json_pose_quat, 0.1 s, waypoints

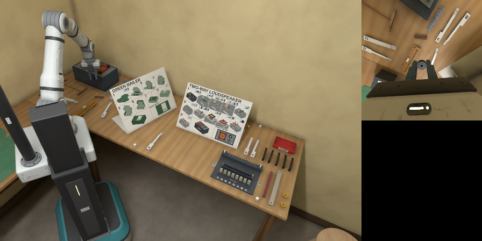R 494 -263 1012, -1 0 -100, -30 -95 0, 23. Base. Camera -1058 -98 2012, 64 -35 -68, -44 -90 5
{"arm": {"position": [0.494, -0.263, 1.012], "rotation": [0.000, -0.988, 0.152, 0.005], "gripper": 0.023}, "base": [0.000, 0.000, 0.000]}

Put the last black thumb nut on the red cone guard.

{"arm": {"position": [0.548, -0.267, 1.002], "rotation": [0.000, -0.990, 0.144, 0.002], "gripper": 0.000}}
